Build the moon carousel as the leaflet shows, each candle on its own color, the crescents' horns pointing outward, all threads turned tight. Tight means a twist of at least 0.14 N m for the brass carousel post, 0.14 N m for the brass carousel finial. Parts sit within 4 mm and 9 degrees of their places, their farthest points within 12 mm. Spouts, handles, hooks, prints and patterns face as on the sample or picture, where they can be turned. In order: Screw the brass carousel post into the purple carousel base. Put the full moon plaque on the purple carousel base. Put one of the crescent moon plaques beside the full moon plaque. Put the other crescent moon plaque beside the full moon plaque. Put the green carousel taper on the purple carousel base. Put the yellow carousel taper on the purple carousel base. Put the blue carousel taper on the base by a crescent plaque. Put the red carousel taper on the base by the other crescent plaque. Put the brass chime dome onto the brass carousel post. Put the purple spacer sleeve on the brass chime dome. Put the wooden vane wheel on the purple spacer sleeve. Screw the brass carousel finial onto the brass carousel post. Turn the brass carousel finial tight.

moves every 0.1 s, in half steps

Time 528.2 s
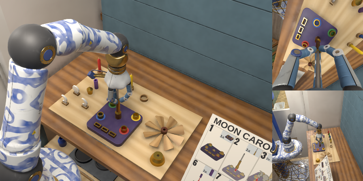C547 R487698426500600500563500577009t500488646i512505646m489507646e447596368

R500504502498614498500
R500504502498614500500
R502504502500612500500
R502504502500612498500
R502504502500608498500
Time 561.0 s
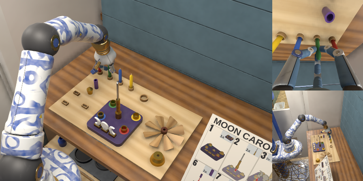C547 R474713487511594533444478580011t500488647i512507647m487508646e439616401

Rt500512494i485492491m514492492
hold
hold
R500482502
R502464500500502500500
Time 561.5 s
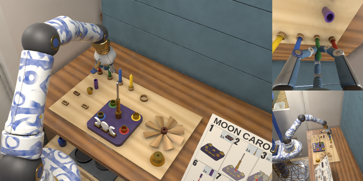C547 R474712487511594533444478580009t500490646i511507646m487507646e439616400

R503454487500510502500
R504452472498518502500
R506460452495524503500
R506476437493530506500
R511488430495536505500
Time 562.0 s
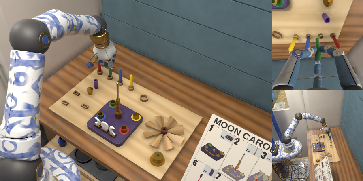C547 R476701477513595529460479589009t500490646i511507646m488507645e436608392

R511494428495540503500
R509498428495540503500
R509500430494540501500
R511502428494540501500
R510504426494538501500e476484477
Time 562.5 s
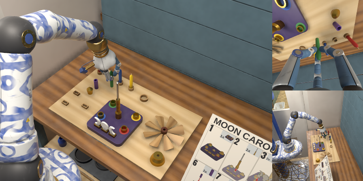C547 R478700459519596520493481598009t500490646i511507646m488507645e430601384

R510506432496532501500
R508508443498524498500
R507510457498516498500
R504510472498510500500
R501508487
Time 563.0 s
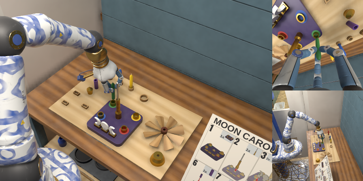C547 R481701443523597513517483597009t500490646i511507646m488507645e427598378

R501504496
R500502498498500498500
R500502500
hold
hold
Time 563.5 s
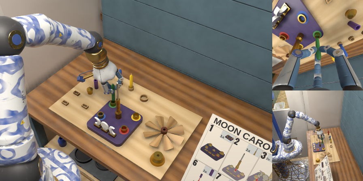C547 R481702443523597512518484597009t500490646i511507646m488507645e427598379

hold
R498512498504500499500
R497522497505500497500
R497524497503500497500
R500520500
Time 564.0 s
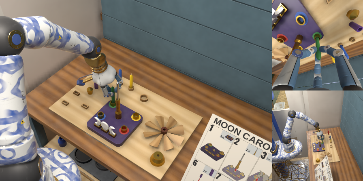C547 R480705442525596514517481597009t500490646i511507646m488507645e427599379

R500518500
R500518500
R500522500
R500524500500500500500
R500524500
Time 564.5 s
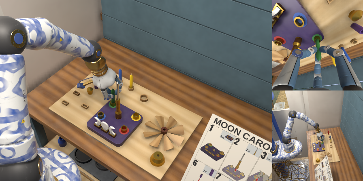C547 R480709442525596515517481597009t500490646i511507646m487507645e427600381

R500524500
hold
hold
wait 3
R502510500t500505498i493495497m507496497
R500504500t500501500i499500500m501500500
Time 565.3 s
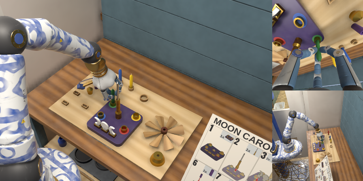C547 R480709442525596515517481597009t500491645i511508645m487507646e427600381

R500502500t500499500i501500500m499500500
R500498500t500498500i501501500m499501500
R502484500t500498499i501501499m499501499
R502464502500498500500t500498499i502501499m498501499
R500448502500492500500t500489500i508504500m493504500
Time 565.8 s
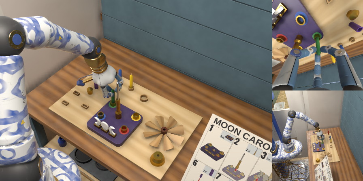C547 R480703443525596515516481597015t500488645i513510645m484509645e427599379

R503438505498484498500t500489501i509504501m494503501
R511438520497470497500i506502501m496502501
R516446535495456495500
R525468548495448495500
R531488557495444495500
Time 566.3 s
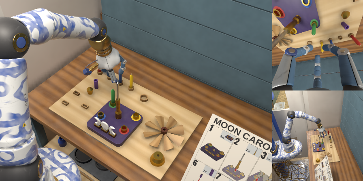C547 R484690450522596519484484597031t500477646i520512646m479511646e431597375

R537504557496442493500
R541514554498442490500
R544524550498444490500
R543536546498446490500e539530536
R535542539500454492500
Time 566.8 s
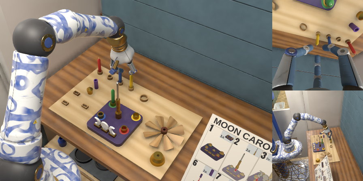C547 R495694464518595526435491576031t500477646i520512646m479511646e441604386

R525542531502464491500
R517536521503476493500
R509528512502486498500
R503516505
hold
